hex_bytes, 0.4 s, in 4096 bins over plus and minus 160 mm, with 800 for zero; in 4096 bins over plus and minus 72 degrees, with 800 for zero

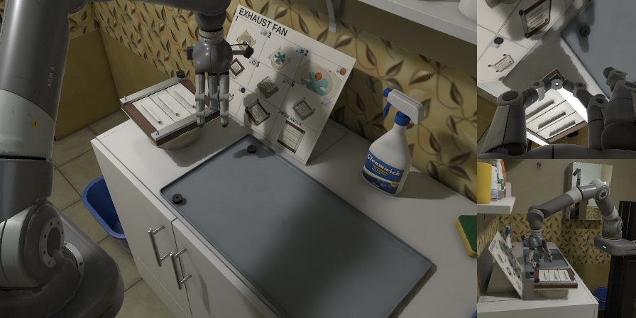R -73 684 907, 0 100 -7, -4 -7 -100, 20, tips 0 -22 175, 30 94 176, 0 21 178, -30 95 177. Camera 809, -1 71 70, 100 2 0

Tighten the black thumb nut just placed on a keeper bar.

80780380A800800800D088007AB81180081280180086D81A800800800
